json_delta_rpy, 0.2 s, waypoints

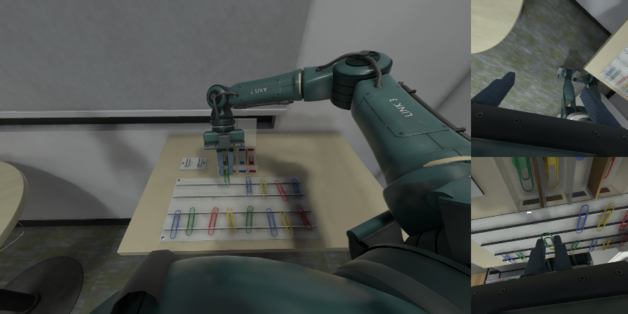R 427 -133 61, -47 14 -87, -28 -96 0, 15. L 389 395 374, 0 0 -100, 0 -100 0, 110. Base. Head -22 44. Camera 105 -31 444, 67 -27 -69, -38 -93 0

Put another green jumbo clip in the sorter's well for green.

{"right": {"position": {"x": 23.1, "y": 0.0, "z": 12.8}, "rotation": {"roll": -2.7, "pitch": -8.1, "yaw": -1.3}, "grip": 0.11}, "left": {"position": {"x": 0.1, "y": 0.0, "z": -0.1}}, "head": {"pan": 0.1, "tilt": 0.0}}
